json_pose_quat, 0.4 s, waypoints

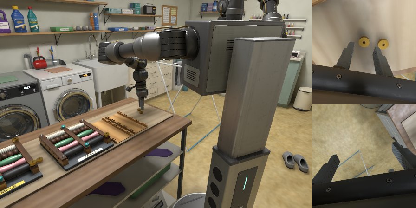R 340 -188 452, 0 0 -100, 0 100 0, 110. L 489 260 66, -1 0 -100, 100 -8 -1, 40. Base. Camera -610 589 582, 85 -34 -40, -36 -93 1
{"right": {"position": [0.340, -0.188, 0.452], "rotation": [0.001, 0.000, 1.000, 0.001], "gripper": 0.110}, "left": {"position": [0.489, 0.260, 0.066], "rotation": [0.002, -0.733, -0.680, 0.003], "gripper": 0.040}, "base": [0.000, 0.000, 0.000]}

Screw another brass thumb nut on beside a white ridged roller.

{"right": {"position": [0.339, -0.187, 0.453]}, "left": {"position": [0.489, 0.261, 0.027], "rotation": [-0.003, -0.720, -0.694, 0.001]}}
